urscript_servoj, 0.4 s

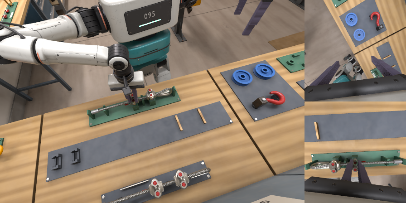R joints 123 48 -119 128 -75 75 92, 345 -190 91, 0 0 -100, -33 -94 0, 18. L joints 144 66 -105 110 -56 115 -70, 326 327 300, 0 0 -100, 88 -47 0, 128. Torso joints 343. Base. Camera 683 -216 646, -46 16 -87, 42 91 -5
servoj([2.1500, 0.8398, -2.0755, 2.2393, -1.3015, 1.3076, 1.6034]) # right
rq_move(218) # right
servoj([2.5173, 1.1603, -1.8342, 1.9262, -0.9825, 2.0006, -1.2147]) # left
rq_move(0) # left
set_torso([0.343])
set_base([0.000, 0.000, 0.0000])

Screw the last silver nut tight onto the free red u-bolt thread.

servoj([2.1687, 0.8307, -2.1007, 2.2387, -1.2943, 1.2905, 1.9191]) # right
rq_move(188) # right
servoj([2.5162, 1.1622, -1.8350, 1.9290, -0.9841, 1.9988, -1.2146]) # left
set_torso([0.344])
set_base([0.000, 0.000, 0.0003])
